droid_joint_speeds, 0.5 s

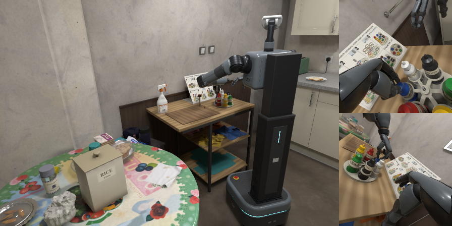R joints 55 26 -22 39 92 -72 -77, 706 -161 135, 7 28 -96, 26 92 29, 96, tips 17 -13 122, 29 106 123, 6 107 125, -18 107 121. L joints 42 46 -62 100 27 -58 59, 620 108 119, 2 0 -100, -98 18 -2, 5, tips 16 -35 123, 24 -58 124, 6 -55 123, -13 -40 67. Torso joints 744. Base. Camera -1325 986 762, 91 -18 -37, -21 -98 -5

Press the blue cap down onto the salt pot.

[0.04, -0.02, 0.00, -0.09, 0.00, -0.01, -0.04, 0.01, 0.000, 0.000, 0.000, 0.000, 0.000, 0.000, 0.000, 0.000, 0.000, 0.000, 0.000, 0.000, 0.00, -0.01, 0.01, -0.01, 0.01, 0.00, -0.01, 1.00, 0.005, -0.038, -0.016, -0.002, 0.021, -0.009, 0.000, 0.019, -0.011, 0.000, 0.000, -0.006, -0.001, 0.000, 0.000, 0.002]
